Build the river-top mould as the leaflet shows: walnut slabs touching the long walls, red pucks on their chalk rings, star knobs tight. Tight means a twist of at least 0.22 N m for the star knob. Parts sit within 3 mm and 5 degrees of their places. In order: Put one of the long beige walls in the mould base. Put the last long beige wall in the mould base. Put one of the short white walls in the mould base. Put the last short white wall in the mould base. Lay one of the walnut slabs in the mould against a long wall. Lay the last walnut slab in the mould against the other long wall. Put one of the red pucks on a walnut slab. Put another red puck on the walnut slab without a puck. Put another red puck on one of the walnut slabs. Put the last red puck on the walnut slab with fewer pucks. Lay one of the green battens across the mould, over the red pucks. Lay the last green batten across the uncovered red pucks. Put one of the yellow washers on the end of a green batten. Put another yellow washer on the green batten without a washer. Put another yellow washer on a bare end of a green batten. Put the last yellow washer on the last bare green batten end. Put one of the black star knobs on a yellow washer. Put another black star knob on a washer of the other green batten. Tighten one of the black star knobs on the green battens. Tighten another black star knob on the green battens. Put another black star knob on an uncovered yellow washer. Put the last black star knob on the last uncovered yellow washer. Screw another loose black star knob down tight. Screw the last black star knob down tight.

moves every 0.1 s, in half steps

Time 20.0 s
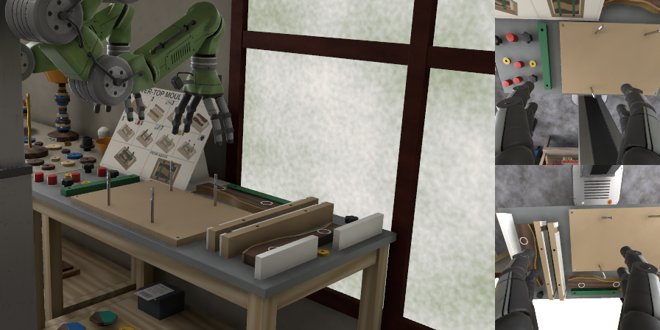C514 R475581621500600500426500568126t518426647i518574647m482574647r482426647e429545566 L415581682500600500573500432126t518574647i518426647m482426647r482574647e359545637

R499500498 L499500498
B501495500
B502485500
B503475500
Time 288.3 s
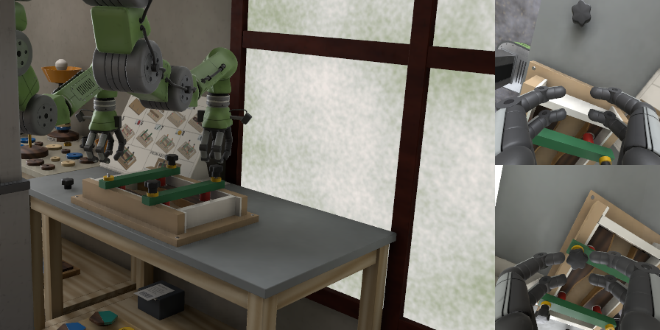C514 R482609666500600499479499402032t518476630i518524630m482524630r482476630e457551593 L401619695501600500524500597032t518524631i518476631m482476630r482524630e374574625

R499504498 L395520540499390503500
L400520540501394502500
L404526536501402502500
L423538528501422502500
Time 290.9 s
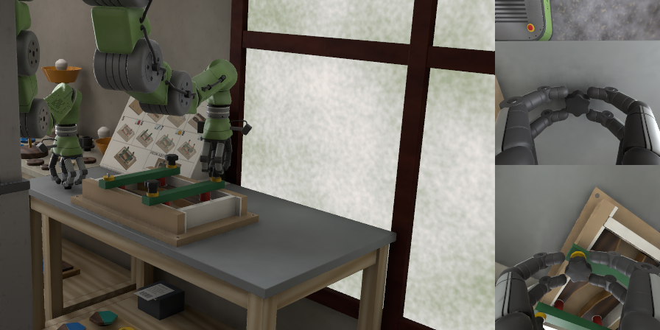C514 R483616666500600500481500402032t518476630i518524630m482524630r482476630e457553592 L373641706500600500429500570021t518518631i518482631m482481631r482519630e369577629

L499500498t500493500i500507500m500508500r500492500
Lt500502498i500503497m500503498r500497498
Lt500499496i500508494m500508494r500492494
Lt500494494i500513491m500514491r500487491
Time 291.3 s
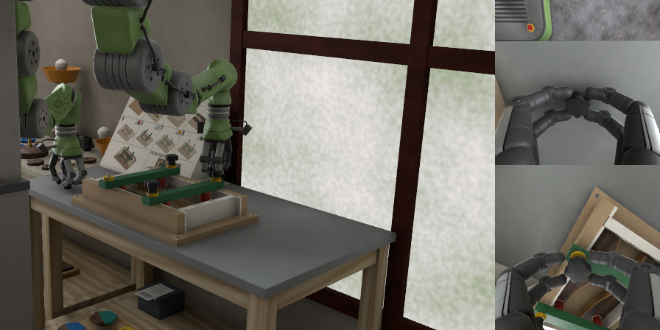C514 R483616666500600500481500402032t518476630i518524630m482524630r482476630e457553592 L373641706500600500429500570016t518517629i518485629m482485629r482517630e369577629

Lt500495497i500509495m500510494r500489494
L501490497t500497499i500505498m500506497r500492496
L501482497t500498499
L500470496
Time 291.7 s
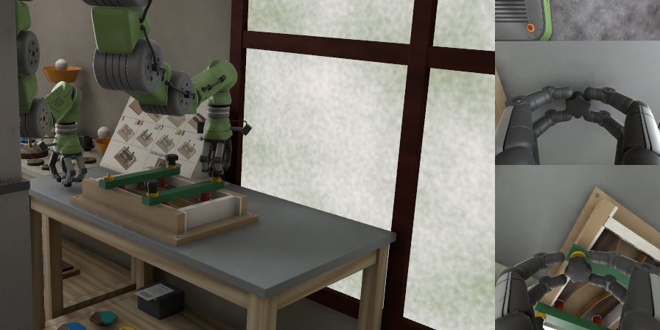C514 R483616666500600500481500402032t518476630i518524630m482524630r482476630e457553592 L373639706500600500429500570015t519516629i518485629m482485629r482516629e369577629

L503462492500496500500i500506497
L511450485501482502500
L520444474500466500500t500497499
L532448458500444500500t500496498i500507496m500507496r500491495
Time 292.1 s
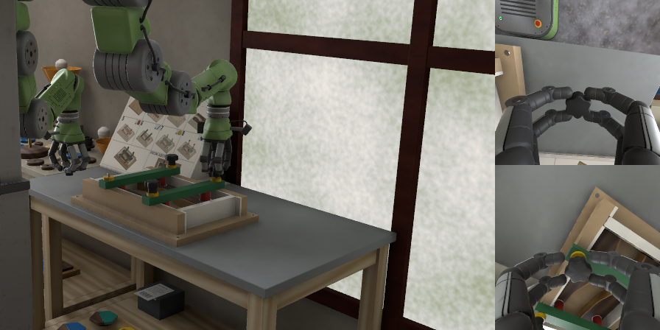C514 R483616666500600500481500402032t518476630i518524630m482524630r482476630e457553592 L375629703500600501418500557015t519516629i518485629m482485629r482516629e370577627

L546456444500426500500i500509496m500509496r500489495
L556466431500408500500t500495497i500510495m500510495r500488493
L560468425499400498500
L561472422497396499500
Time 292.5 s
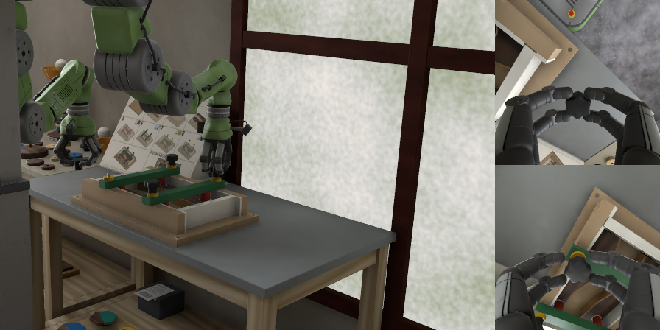C514 R483616666500600500481500402032t518476630i518524630m482524630r482476630e457553592 L387621689500600501400500496014t519516628i518486629m482486629r482516629e370578617

L561470422497394499500t500495498
L562472422499394498500
L562472422499394498500
L561472422499394498500
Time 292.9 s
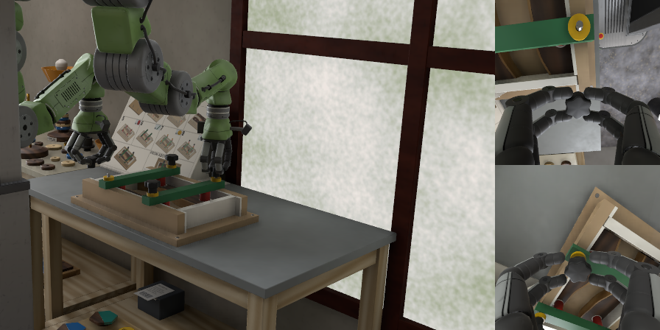C514 R483616666500600500481500402032t518476630i518524630m482524630r482476630e457553592 L399615674499600501429500429014t519515629i518486629m482486629r482516629e367578609

Re501502502 L560472425499398498500e483490481
L554474432498408496500
L546478439498420496500
L538486451497434499500
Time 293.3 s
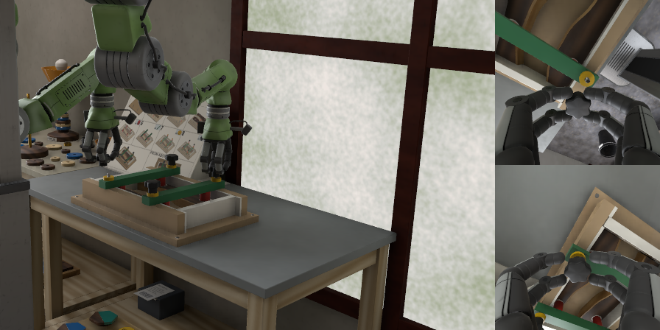C514 R483616666500600500481500402032t518476630i518524630m482524630r482476630e457554592 L410611661500600501484501401014t519515629i518486629m482486629r482516629e364577605

L529490462497450499500
L518502475499468498500
L511512485499482498500
L506512493500492500500
